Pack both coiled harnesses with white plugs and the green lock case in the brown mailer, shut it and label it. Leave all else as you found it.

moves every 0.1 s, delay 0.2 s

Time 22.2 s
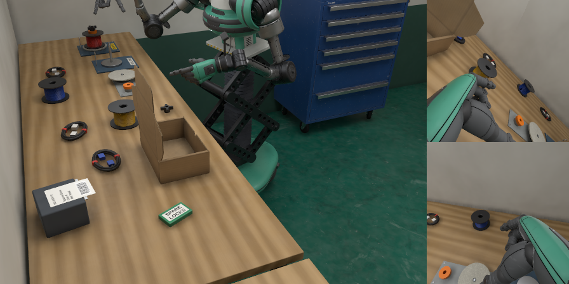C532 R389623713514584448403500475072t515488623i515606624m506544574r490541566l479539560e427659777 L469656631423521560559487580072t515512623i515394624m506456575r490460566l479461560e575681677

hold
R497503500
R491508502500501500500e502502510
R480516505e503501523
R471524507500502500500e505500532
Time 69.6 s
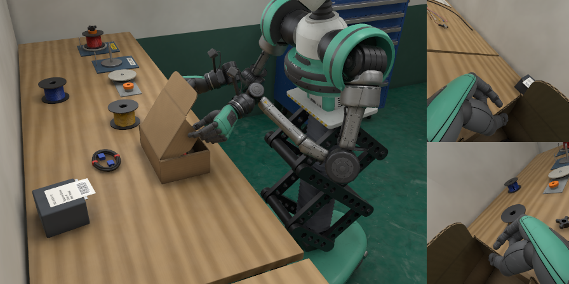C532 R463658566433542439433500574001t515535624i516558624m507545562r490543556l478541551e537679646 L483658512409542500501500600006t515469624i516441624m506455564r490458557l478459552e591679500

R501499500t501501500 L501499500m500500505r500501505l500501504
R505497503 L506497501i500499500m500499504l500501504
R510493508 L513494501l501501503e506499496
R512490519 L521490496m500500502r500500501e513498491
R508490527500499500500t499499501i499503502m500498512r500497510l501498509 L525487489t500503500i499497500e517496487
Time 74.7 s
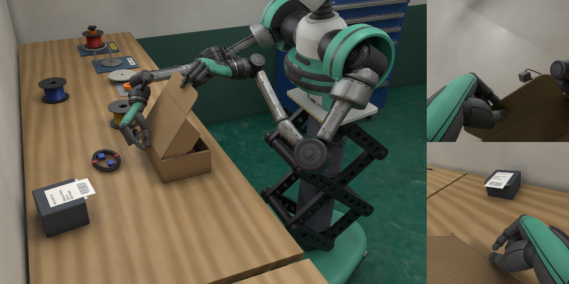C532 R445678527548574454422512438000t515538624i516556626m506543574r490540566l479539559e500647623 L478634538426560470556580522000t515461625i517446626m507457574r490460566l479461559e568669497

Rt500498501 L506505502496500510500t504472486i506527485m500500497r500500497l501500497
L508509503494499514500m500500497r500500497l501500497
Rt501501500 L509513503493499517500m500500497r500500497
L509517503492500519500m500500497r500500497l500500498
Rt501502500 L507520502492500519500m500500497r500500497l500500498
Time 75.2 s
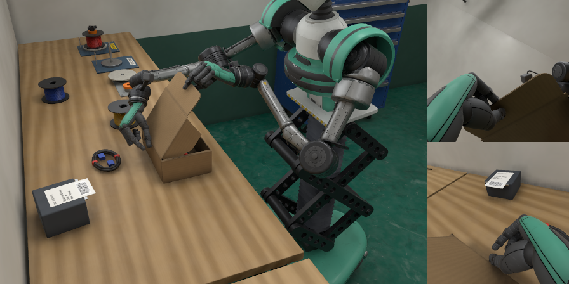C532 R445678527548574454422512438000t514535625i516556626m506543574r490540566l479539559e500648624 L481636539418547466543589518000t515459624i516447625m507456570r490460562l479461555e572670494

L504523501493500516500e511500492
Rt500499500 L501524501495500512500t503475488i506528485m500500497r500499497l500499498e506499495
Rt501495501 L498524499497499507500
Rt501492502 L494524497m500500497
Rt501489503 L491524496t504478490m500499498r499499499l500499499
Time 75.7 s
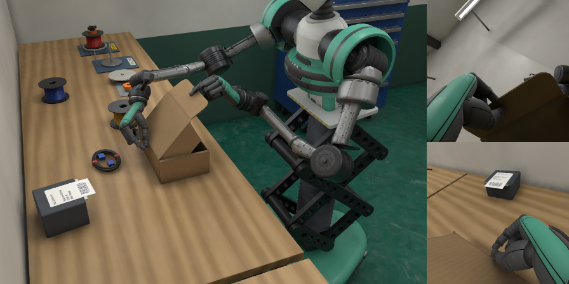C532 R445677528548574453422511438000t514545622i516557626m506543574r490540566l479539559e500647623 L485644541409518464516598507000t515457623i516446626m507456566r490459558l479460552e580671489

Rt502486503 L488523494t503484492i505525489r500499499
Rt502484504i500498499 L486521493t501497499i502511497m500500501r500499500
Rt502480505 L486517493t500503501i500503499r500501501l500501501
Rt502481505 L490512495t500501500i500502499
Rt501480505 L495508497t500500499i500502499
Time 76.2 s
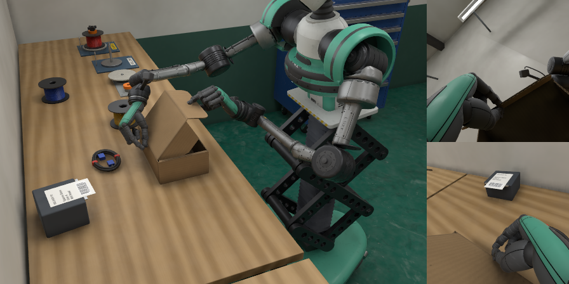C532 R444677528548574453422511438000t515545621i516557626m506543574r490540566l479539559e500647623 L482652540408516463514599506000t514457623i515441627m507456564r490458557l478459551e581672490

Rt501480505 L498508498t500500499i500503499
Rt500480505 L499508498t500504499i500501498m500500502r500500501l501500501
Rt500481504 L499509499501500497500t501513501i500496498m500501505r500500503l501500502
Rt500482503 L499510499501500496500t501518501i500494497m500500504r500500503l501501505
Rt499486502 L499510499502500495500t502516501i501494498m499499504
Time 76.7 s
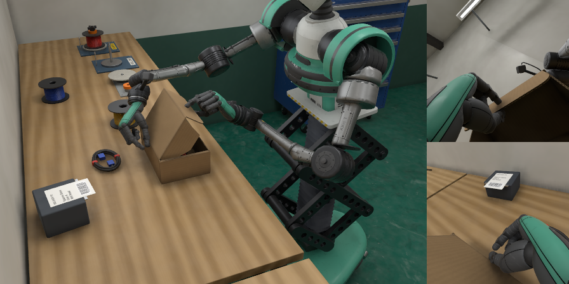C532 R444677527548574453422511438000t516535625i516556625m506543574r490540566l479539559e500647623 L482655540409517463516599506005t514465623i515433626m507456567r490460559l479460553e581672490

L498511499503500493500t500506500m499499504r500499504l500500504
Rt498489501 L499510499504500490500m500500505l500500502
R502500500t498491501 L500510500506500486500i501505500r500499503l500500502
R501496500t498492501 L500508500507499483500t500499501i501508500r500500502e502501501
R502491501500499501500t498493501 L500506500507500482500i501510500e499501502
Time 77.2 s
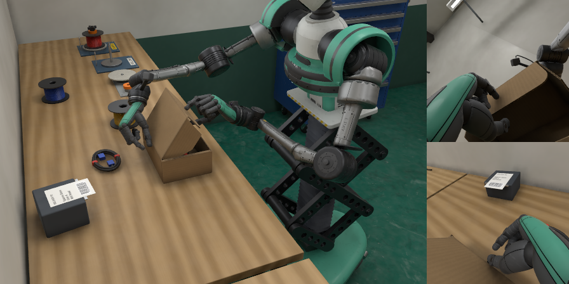C532 R444677527548574453422511438002t516533626i516556625m506543574r490540566l479539559e500647623 L482660540411528465526596510024t515478624i515422624m506456573r490459564l479461558e582673491

R508481504498496507500 L500502500507500483500i500510500r500501501e499501502
R517473506497494513500t500496500 L501501500506500485500i500508500r500501501
R522470508498495511500t500497500 L501498501505500487500
R524472510499497504500t500499500 L501499501504500489500i500502500
R524474510t500499500 L501499500504500490500
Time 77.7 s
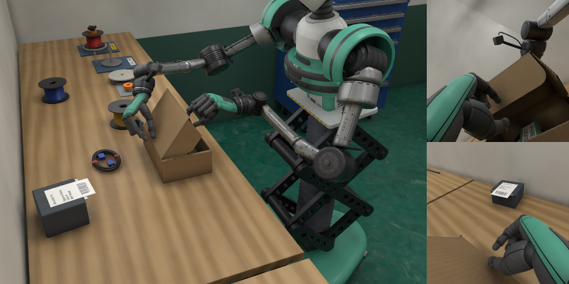C532 R450668529541579454425500433003t514531625i516556625m506543574r490540566l479539559e501648631 L483662540423556469552583521017t515477625i515434625m507456574r490460566l478461559e583674493

R524476509t500499500 L501501500504500492500i500498501
R522480508t501499500 L501501500503500493500i500497501
R519486507 L502502501502500494500i499496501
R514495505t501498501 L502501501502500495500i499495501
R508500503t500497502 L501501500
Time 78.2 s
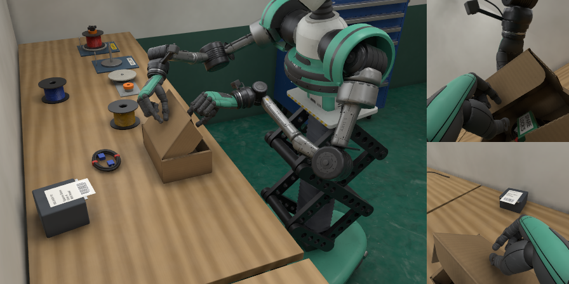C532 R460657533541579454426500433000t515537624i516556625m506543574r490540566l479539559e501648638 L484663541432568472563574525017t515477625i516434625m507456574r490460566l478461559e582674494

R504502502t500495502 L500500500501500499500i499494501
Li499493501
Rt500492502 Li499492501
Rt500491502 Li499492501
Rt500490503 Li499492501
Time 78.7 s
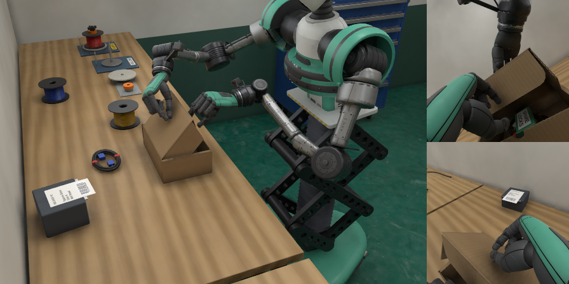C532 R463656534541579454426500433000t515541623i516556625m506543574r490540566l479539559e502649641 L485664541434571474565571527017t515477625i515433625m507456574r490460566l478461559e581675495

Rt500489503 Li499492501
Rt500488503 Li499492501
R502502500 L500500500499501500500
R504503500t500488502 L502501501i499492501
R505505501t500488502 L504503501500501500500
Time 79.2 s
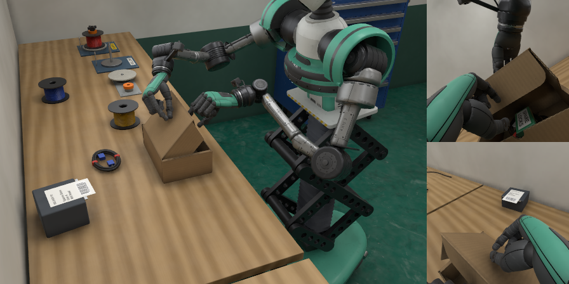C532 R463657534541579454426500433000t515540624i516556625m506543574r490540566l479539559e502649641 L485664541434571474566571526019t515477625i515430625m507456574r490460566l478461559e582675495

R506506502t500488502 L506505502500502501500i500493500
R506508502 L506506502
R506508502 L505506502
R506509502 L504507501
R506510502 L503508501500500500500i499495501e503500497
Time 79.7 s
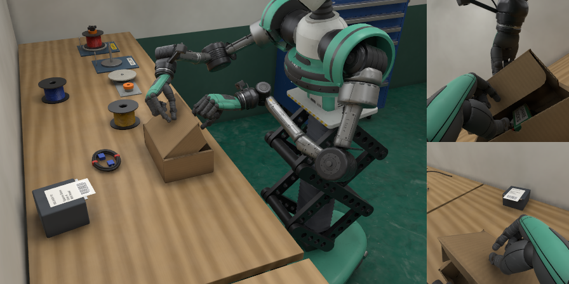C532 R465659535541579454426500433000t515536624i516556625m506543574r490540566l479539559e503650642 L487666542434571475566571524020t515477625i515429625m507456574r490460566l478461559e584675494

R506511502t499492502 L503509501e502500497
R506511501 L504509501e503500498
R505511501 L504509501
R505511501 L504508501t500498500i499499501
R505511501t499493502 L505505501t500495499i500503500
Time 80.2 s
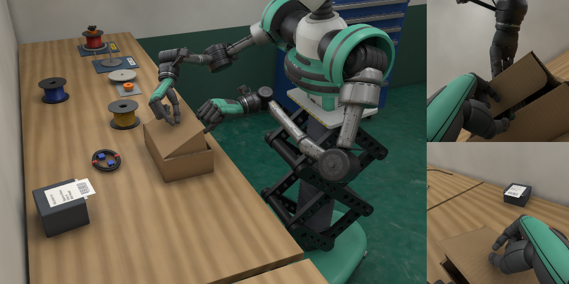C532 R468662536541579454426500433000t516536624i516556625m506543574r490540566l479539559e504652645 L490671543434571475567571524019t515477625i515429625m507456574r490460566l478461559e586675493

R504511500t498493502 L506501502t501490498i501507498m500500497r500500498l500500498
R503511500 L509497503t500499500i500499500m499500500r499500500l501500500
R503512500t498494501 L512494505i499495501m500500501r500500501
R503512501 L513494505i499496501r500500501l500500501
R502513501t498497500 L510493504t500502500
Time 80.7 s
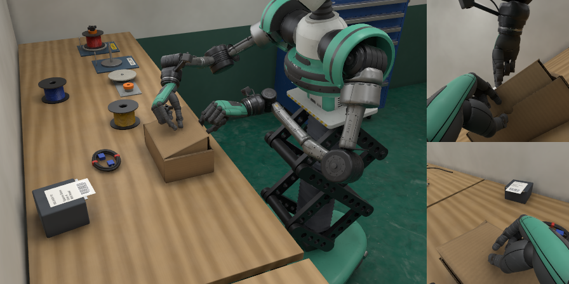C532 R469667536542579455426500432000t515535625i516556625m506543574r490540566l479539559e506654646 L493672544434571475566571525011t515471624i516434625m506456573r490460565l479461559e589676493

R501513500 L502494498
R501512500t498498500 L492492492
R500511500 L480490482500499500500e490493491
R500509500t499499500 L471487473e487490488
R499508500 L464488466500499500500e486488486
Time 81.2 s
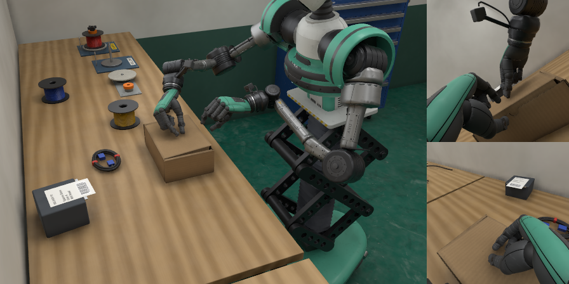C532 R471672537542579455426500432000t515535625i516556625m506543574r490540566l479539559e508656647 L494669543434571475566571525015t515474624i515432625m507456575r490460566l478461559e589676493

R499506500t498500500 L461491463500498500500e487487486
Rt498501500 L460494462e487487487
L460496462501498500500e487488489
Rt498502500 L460498462e487489491
L459499462500498501500e485489494
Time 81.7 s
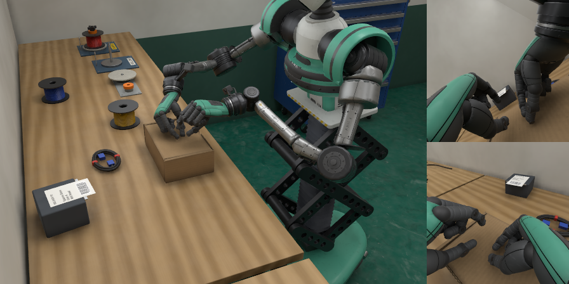C532 R471674537542579455426500432000t516535625i516556625m506543574r490540566l479539559e508656647 L475664525435571473566570526015t515474624i515432625m507456575r490460566l478461559e582670487

Rt497502499 L458500462500498501500e484489496
R499502499t497503499 L458502462500498500500e482489498
L459502462500497500500e481489500
L459504462500497501500e479490503
Rt497503499 L461505465500497501500e478490505
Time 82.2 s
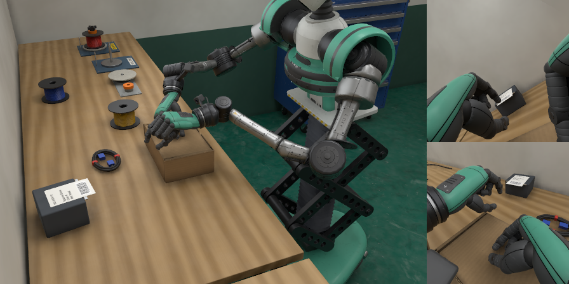C532 R471674537542579455426500432000t515536625i516556625m506543574r490540566l479539559e508656647 L452664504436571470565570530015t515474624i515432625m507456575r490460566l478461559e572663484

Rt497504499 L463506467500497500500
L464506469500497500500
L466507471500497500500
Rt497503499 L473506478499497500500
L483504486
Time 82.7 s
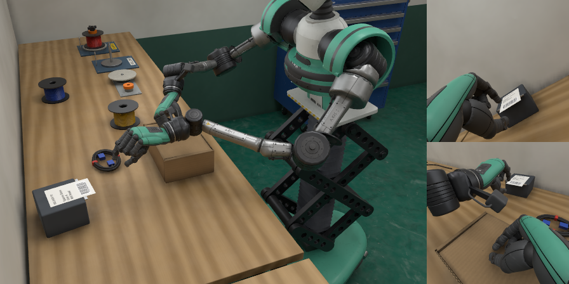C532 R471674537542579455426500432000t515537625i516556625m506543574r490540566l479539559e508656647 L434666488438571468563570533015t515474624i515432625m507456575r490460566l478461559e563659487

L492503494500499501500
hold
hold
hold
hold
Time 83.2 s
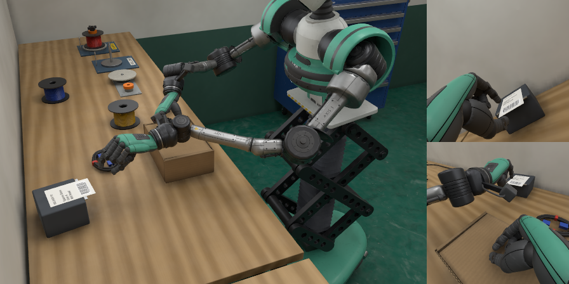C532 R471674537542579455426500432000t515538625i516556625m506543574r490540566l479539559e508656647 L428667483438571466562571535015t515474624i515432625m507456575r490460566l478461559e557656490

Rt497502498
hold
Rt497501499 L499501499
hold
L500500500
hold
R499500500t498500500 L499501499
R499495500 L496504497
R498489502 L492508495
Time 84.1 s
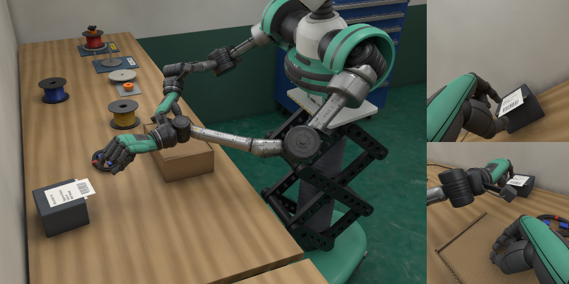C532 R471674537542579455426500432000t515539623i516556625m506543574r490540566l479539559e508657647 L428668483438571466562571534015t515474624i515432625m507456575r490460566l478461559e557656490

R490483510500501501500t500499501e495490507 L487512492500499500500
R481482520501502501500t502499501 L485513490
R471485530501503501500t502499501 L484511491
R466490535501503501500 L485509492t500497500i500502500
R466493534501503501500 L486505493t500495500i500505500
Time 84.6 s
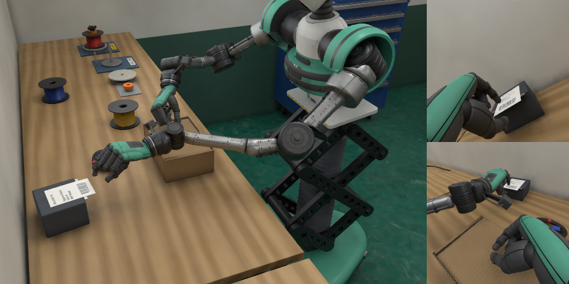C532 R467669541540579455425500433000t514538624i516556625m506543574r490540566l479539559e507653649 L423672479438571465561571535015t515474624i515432625m507456575r490460566l478461559e553655494

R471494529501503501500 L488504493
R479496521501503501500 L491501495t500496500i500505500
R486497514 L493499497t500496500i500505500
R493498507 L497499498i501505500
R498499502 Lt500496500i501505500
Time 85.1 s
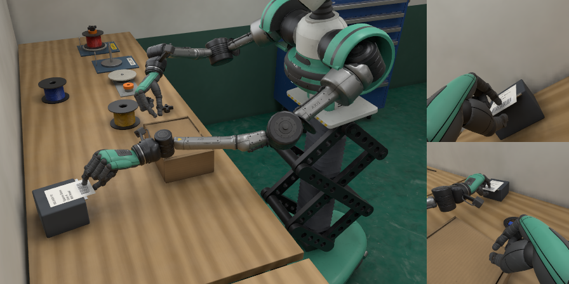C532 R452665556537581454422500438000t515537625i516556625m506543574r490540566l479539559e506649655 L416675475438571465561571535008t515469624i515437625m507456575r490460566l478461559e546650499

Lt500496500i501505500
Lt499496500i500505500
Lt499496500i500505500
Lt500495500i500501500
Lt500496500
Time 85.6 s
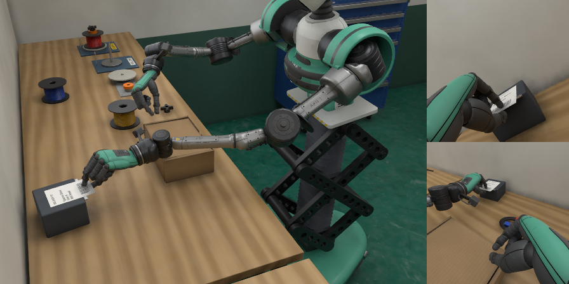C532 R450664558536581454422500438000t515537625i516556625m506543574r490540566l479539559e506649656 L415675475438571465561571535000t515464625i516444626m507456575r490460566l478461559e545649500

Lt501494498i501507498m500500499
L500499499t501491496i502512496m500500497r500500497l501499498
L501494500t501491497i502513496
L504488502i502511496m500500497r500500497l501500497
L507481503i502512496m500500497r500500497l500500498e508502486
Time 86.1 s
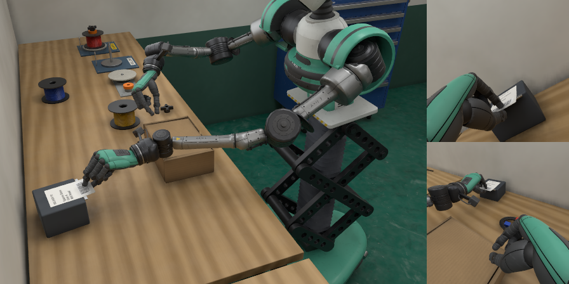C532 R450664558536581454422500438000t515537625i516556625m506543574r490540566l479539559e506649656 L415674475438570465561571535000t515462624i516445626m507456573r490460564l479460558e545649499

L509473505t500492498i502512496m500500497r500500497l500500498
L511464506t500491497m500500497r500500497l500500498
L512459508500501500500t501489496i502510496m500500497r500500497l500499498
L517461514t501488495i502512495m500500497l500499498
L523467523500501500500
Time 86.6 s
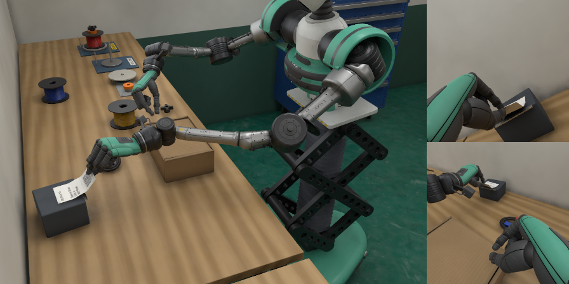C532 R450664558536581454422500438000t515537625i516556625m506543574r490540566l479539559e506649656 L419664477438570465561571535000t515460624i517449625m507456569r490460561l479460555e549649494

L530478533500502500500m500500497r500499498l500499498e518509487
L534487539500503501500e519512489
L536493542501503501500e519514493
L536494543501503500500t501488496m500499499r499499499l500500499
L536494543501503500500
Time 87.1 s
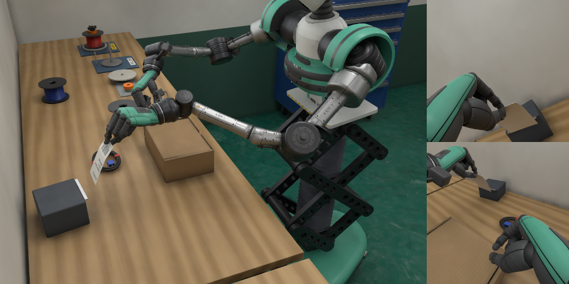C532 R450664558536581454422500438000t515537625i516556625m506543574r490540566l479539559e506649656 L432650490437570467562571533000t515460624i517449625m507456564r490459557l478459552e557653487

L536495543500503500500
L536496543500503500500r500498499e510511502
L535498543500504500500e508510503
L535500543501503500500e507511506
L535502543501503499500
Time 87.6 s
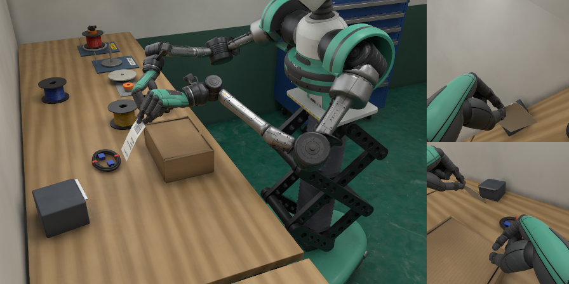C532 R450665558536581454422500438000t515537625i516556625m506543574r490540566l479539559e506649656 L452647514434570472563571530000t515460624i517449625m507455563r490458556l478459551e565661487

L533503541501503499500
L530505537500503500500
L522505528500502500500
L514503518
L506502509
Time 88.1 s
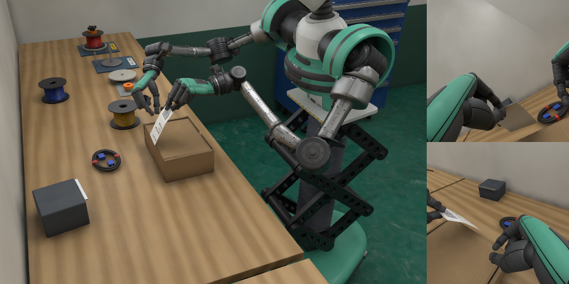C532 R450664558536581454422500438000t515537625i516556625m506543574r490540566l479539559e506649656 L468648533433570476565571527000t515460624i517449625m507455563r490457556l478459551e567666491

L502501503
hold
hold
hold
L500499500
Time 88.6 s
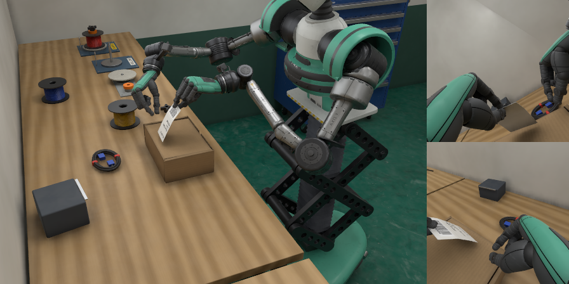C532 R450665558536581454422500438000t515537625i516556625m506543574r490540566l479539559e506649656 L471649538433571476565571527000t515460624i517449625m507455563r490457556l478459551e568667493

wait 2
L502504501502497501500
L505510502503495501500e502504505
L507516503503495501500e505505504
R501500499500499500500t500498500i499502500 L508518503501496501500
R502500494498495503500 L509520503
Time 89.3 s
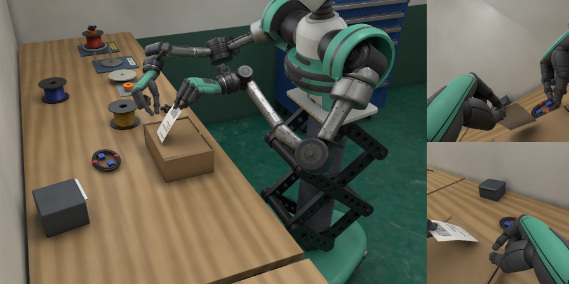C532 R450665558536581454422500438000t515537625i516556625m506543574r490540566l479539559e506649656 L472651538433571476564571530000t515460624i517449625m507455563r490457556l478459551e568668494

R504500488495490506500i500502500 L509521503500499500500
R507501480492485509500i500501500 L509522503
R510502474491481511500 L509522503
R510503472492482511500 L508520503
R510504474493487509500 L506516502
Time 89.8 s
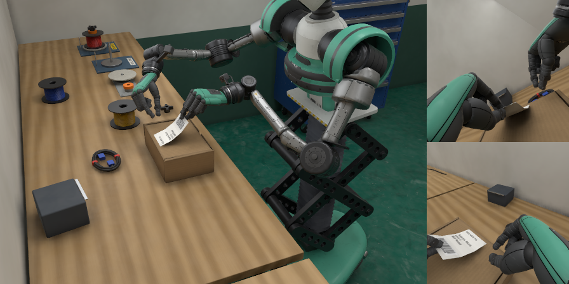C532 R451665553537581454431490428000t515536625i516558625m506543574r490540566l479539559e506651652 L477661540434570474562571534000t515460624i517449625m507455563r490457556l478459551e574672495

R509507478496493505500 L505512502
R508511482 L504509502e503500498
R506514487 L502505501
R504516492 Lt502491497i502508497
R502515496 Lt500497499i500503499
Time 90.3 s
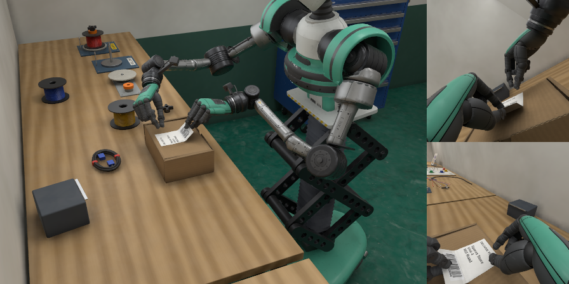C532 R456668541536581454449476417000t515536625i516558625m506543574r490540566l479539559e505654642 L480670541434570474562571533000t515460624i517449625m507455563r490457556l478459551e578673495

R501512498 Lt500501500i500499500
R501508500 Lt500501500
R501507499 Lt500502500i500498500
Rt497495501 Lt501502500i500497500
Rt495494501 Lt501506500i499493500m500500502r500501501l500501501
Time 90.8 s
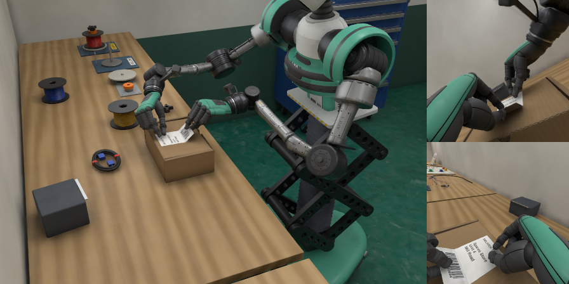C532 R457674539536581453449475418000t518539624i516558625m506543574r490540566l479539559e507656641 L480670541434570474562571533000t515462624i517448625m507455563r490457556l478459551e578673495

Rt494493501 Lt501508500i499491500m500499504r500501502
Rt494492501 Lt501508500m500500505r500502506l501502505
R501506500t493492502 Lt500506500m500502507r500501504l501501504
R501508500t492491502 L501499500t501504500r500501507l501502504
R501511500t492491502 Lm499501504l501501503
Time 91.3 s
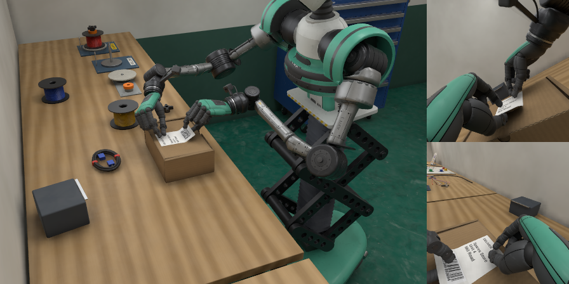C532 R457674538536581453449476418000t518539623i516558625m506543574r490540566l479539559e507656641 L480670541434570474562571533009t515471624i516439625m507455568r490459560l478460554e578673495

R500512500t491490502 L503499501501500498500r500501503
Rt490489503 L503499501501500496500t500498500m500500502r500500502
Rt489487503 L504499501502500495500t499496500l500500501
Rt488486503 L505498502502500494500m500500501
R501511499t487485502 L507498502502500493500t500497500l500499501
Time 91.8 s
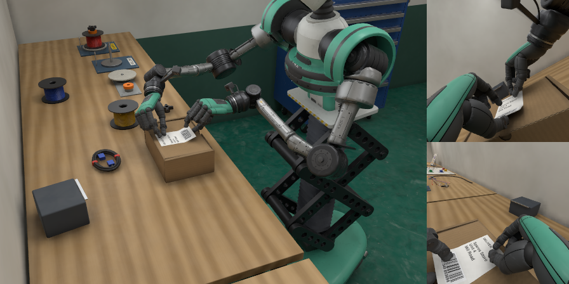C532 R457674539536581453449475418000t519540623i516558625m506543574r490540566l479539559e507657641 L481670541435572475564569534011t516473624i516438625m506457573r490460565l479462558e578673495

Rt486484502 L508497503502500494500
Rt485484502 L508498503502500495500
Rt485483502 L506498502502500496500
Rt485482502 L503499500501500497500
Rt484482502 L500500500
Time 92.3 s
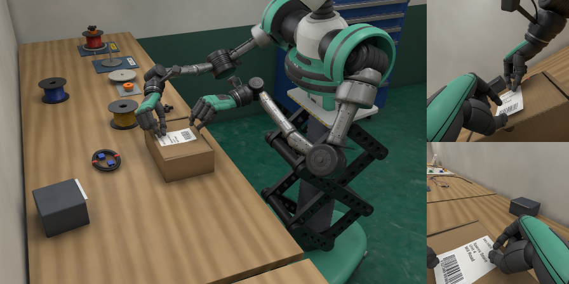C532 R457674538536580453449475418000t518539623i516558625m506543574r490540566l479539559e507657641 L486668543443579478570561536006t515469624i516438625m506457574r490460566l479461559e578674497

Rt484481502
hold
Rt483480502
Rt483480502
Rt483479501 L497501499
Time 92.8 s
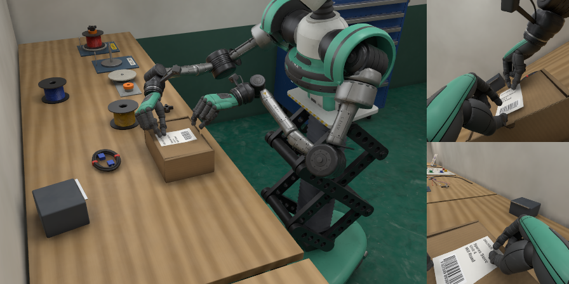C532 R457673538536580453449475418000t517538623i516558625m506543574r490540566l479539559e507657640 L487668543445580478572559537006t515468624i516438625m506457574r490460566l479461559e577674497

Rt483479501 L496501499
Rt483478501
hold
Rt482477501
Li499499500
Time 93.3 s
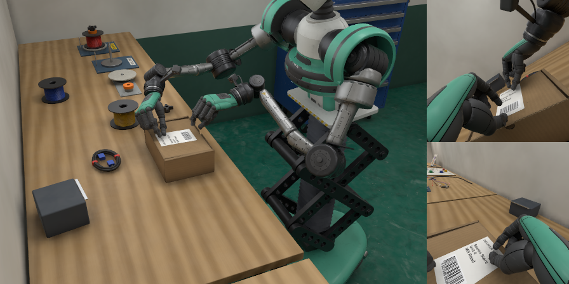C532 R457673538536580453449475418000t516538624i516558625m506543574r490540566l479539559e507657640 L486668543445580478571559537006t515468624i516438625m506457574r490460566l479461559e577674497

L498499498499501501500t500498500i500502500
Rt482477500 L497497496497503502500t500495499i500504499r500500499
Rt482476500 L490494492495504504500t500498500i500501500r500501500
L480492487494506505500t500498500i500502500e497489482
L469495483495505505500t501492498i501507498m500500498r500500498l500500499e492487484
L460500482t499500500i500499500m500500501r500499500l500500501e487489492
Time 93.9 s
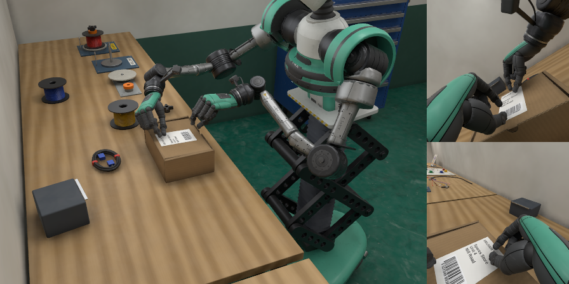C532 R457673538536580453449475418000t515537623i516558625m506543574r490540566l479539559e507657640 L484666541440577477570564531002t515465624i516440625m506457574r490460566l479461559e577672493

L459507485t500494499i501505499m500500499r500499499l500500499e486493499
Re501500503 L463511487t499503501i499498501m500500501r500500501l501500501
L476516492t500498500i500502500l501500500
L490518497t500504501i499497501
Rt482477501 L503516502
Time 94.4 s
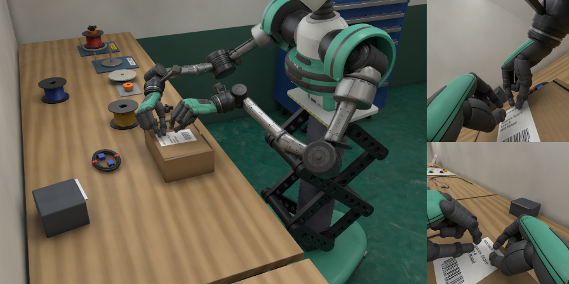C532 R457673538536580453449475418000t515537623i516558625m506543574r490540566l479539559e507656641 L466668533437574476569567526000t515462624i516444624m506457574r490460565l479461559e572668491

L513509505
L519506508
Rt483478501 L521504509t499506502
L521504509t499507502
L521504508t499509502e509503498
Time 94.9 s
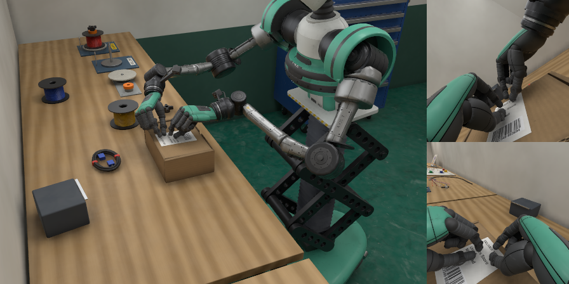C532 R457673538536580452449475418000t515536623i516558625m506543574r490540566l479539559e506656641 L470672534437574476569568526000t516460623i516442625m506457574r490460566l479461559e575670491

Rt484478501 L519504508t499510502
Rt484479501 L515503506
Rt485479502 L509504504t499511503
L504504502t499511503
Rt485479502 Lt499512503
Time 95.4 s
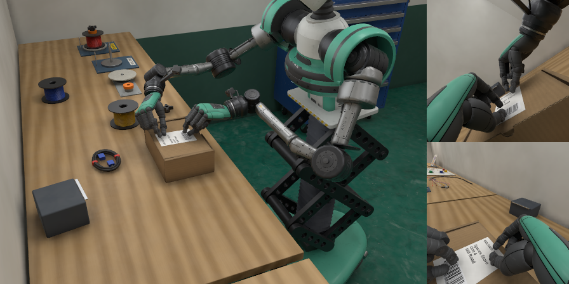C532 R457673538536580453449475418000t515537623i516558625m506543574r490540566l479539559e506656641 L481673539436574476569568526000t515461623i516442625m506457574r490460566l479461559e580672490

Lt499513503
Rt486479501 Lt499514503
R499511502 L499501500
R499506502 L499496500t499516503i500499500
R499494503t486478502 L504489502t498522502i499493500
R498480505t487477502i499502500 L514482505t499527500i499488500
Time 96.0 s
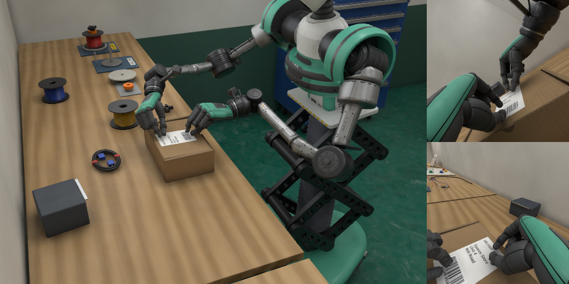C532 R457673538536580453449475418000t516537623i516558625m506543574r490540566l479539559e506656641 L481672539436574476569568526000t515462624i516442625m506457574r490460566l479461559e581672491

R493470514t491476500i499508500 L524480509t500526498i500484500
R487466525t503489499i499513500 L530482511t501513498i500482500e504502502
R483469534t510499499i499517500 L528489511t501506499i500482500e504502502
R480473537t511500499i500518500 L520493507t500506500i499482500
R479476536t507494499i500518500 L510497504t500510500i500483500
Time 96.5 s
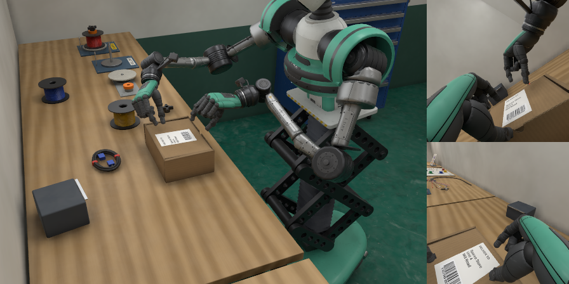C532 R453661545536581454448476418031t506510625i515568625m506543574r490540566l479539559e504651646 L491664543437574477569567526041t515495624i515422625m506457574r490460566l479461559e582673491

R481479532t503488500i500517500 Lt500514499i500485499
R486484525500499500500t501484500i500517500 Lt500512499i500488498
R491489517t500484499i500516499
R496495509t500488498i500511498 L501500500
R498498503
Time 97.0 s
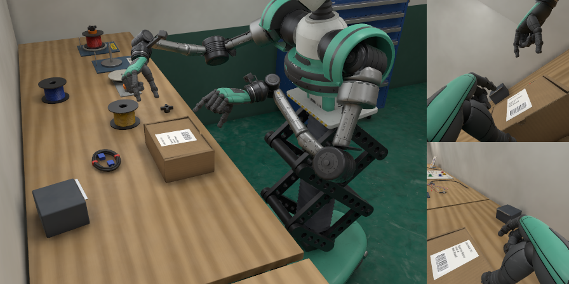C532 R445650561536581454449476418059t515497625i515598626m506543574r490540566l479539559e502645650 L495662544437574476569567526069t515511623i515397624m506457574r490460566l479461559e582673492

hold
hold
hold
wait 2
L502500501
hold
